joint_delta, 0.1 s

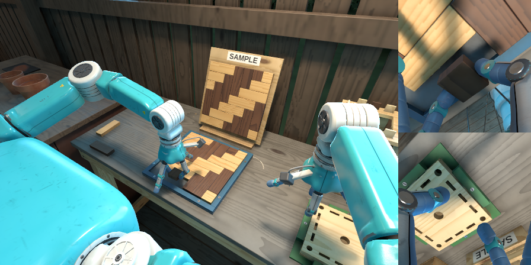R joints 104 103 -82 105 111 -98 21, 392 -468 150, 0 1 -100, 100 8 0, 43, tips 0 -28 123, 93 0 112, 0 28 123, -94 0 110. L joints 116 15 -83 87 -71 80 2, 365 -91 53, -1 0 -100, -2 -100 0, 31, tips 0 22 123, 85 0 117, 0 -23 123, -86 0 117. Torso joints 293. Base. Camera 4 -444 588, 65 46 -60, 55 -83 -4

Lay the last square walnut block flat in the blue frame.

R500500500500500500500499t500500500i503500497m500501500r498500498 L494500495507493493505485t500495498i504500496m500507498r497500497 B500500500
